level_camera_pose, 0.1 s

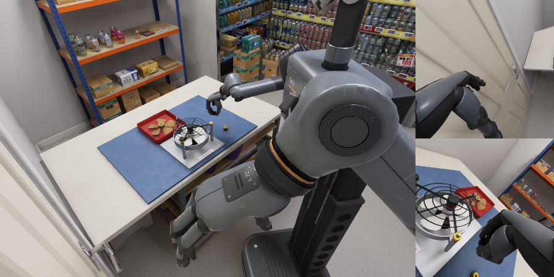R -5 772 1117, 0 100 -2, -86 1 52, 16, tips 17 29 123, 25 61 124, 6 63 124, -13 41 57. L 7 331 187, 0 100 0, 99 0 12, 96, tips 17 13 122, 29 -106 123, 6 -107 125, -18 -107 121. Base. Camera 946, -3 65 76, 100 5 0
R499693529500600498414501552016t500500500i500500500m500500500r500500500 L502583297500600500599500512096t500500500i500500500m500500500r500500500 B500500500

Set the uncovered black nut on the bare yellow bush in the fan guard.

R498689528500600498402501522001t501511497i500494498m500494498r500501499
